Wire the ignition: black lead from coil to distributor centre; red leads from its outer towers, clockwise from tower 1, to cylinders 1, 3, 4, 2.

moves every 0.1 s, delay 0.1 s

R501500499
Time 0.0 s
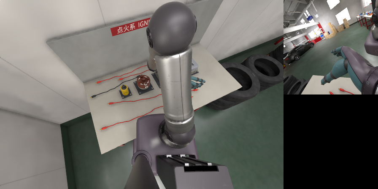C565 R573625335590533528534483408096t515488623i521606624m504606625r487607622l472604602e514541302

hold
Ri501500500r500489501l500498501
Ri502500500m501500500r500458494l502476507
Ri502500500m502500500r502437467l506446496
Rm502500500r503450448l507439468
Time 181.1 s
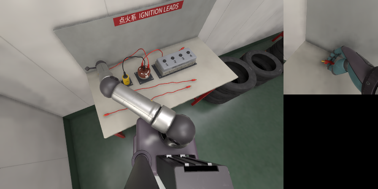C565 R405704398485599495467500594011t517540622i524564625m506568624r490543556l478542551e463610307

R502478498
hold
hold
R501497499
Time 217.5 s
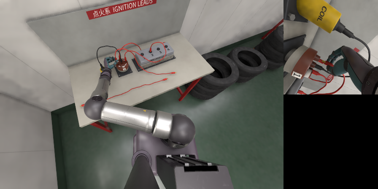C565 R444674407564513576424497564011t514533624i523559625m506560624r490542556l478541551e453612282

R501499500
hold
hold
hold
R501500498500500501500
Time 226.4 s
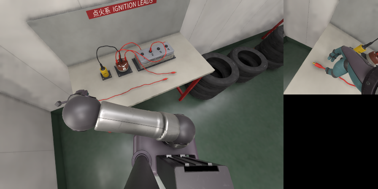C565 R387692324486599494466501594028t515525624i524568625m506568625r490540566l479539560e459578267

hold
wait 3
R499506498
R495513497
R491525495
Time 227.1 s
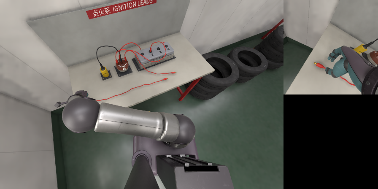C565 R387693324485599494466500594028t515525624i524568625m506568625r490540566l479539560e458579267

R488533494500501500500
R489534494
R491531495
R495523497
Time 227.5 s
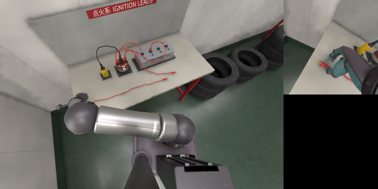C565 R383702322486599494467501594028t515525624i524568625m506568625r490540566l479539560e454589266

R498516498
hold
hold
hold
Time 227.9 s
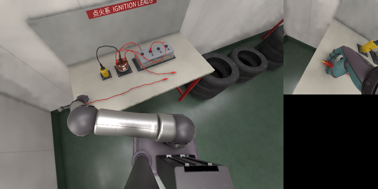C565 R382707322485599494467500594028t515525624i524568625m506568625r490540566l479539560e453593266

hold
Rt500504500i500496500m500496500e499501503
R500501499501500500500
Rt500504500i500496500m500496500
Rt500504500i500496500m500496500
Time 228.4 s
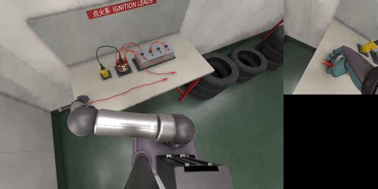C565 R382708322485599495467500594021t515528624i524565625m506565625r490540566l479539560e453593265

Rt500504500i500496500m500496500
Rt500504500i500496500m500496501
Rt500504500i500495500m500496501
Rt500499500i500495500m500499501
